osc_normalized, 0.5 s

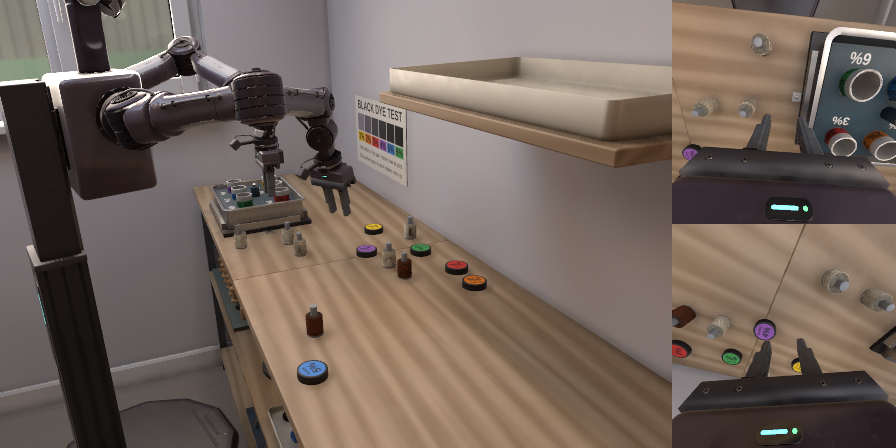R 529 -281 128, 22 6 -97, -27 96 0, 36. L 461 -22 137, -1 0 -100, 24 97 0, 36. Base. Camera -225 -1463 587, 50 80 -33, 84 -55 -6

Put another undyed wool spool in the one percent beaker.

[0.260, -0.673, -0.093, -0.071, 0.275, 0.005, 0.34, 0.013, -0.497, -0.211, 0.007, -0.004, 0.001, 0.34, 0.000, 0.000, 0.000]
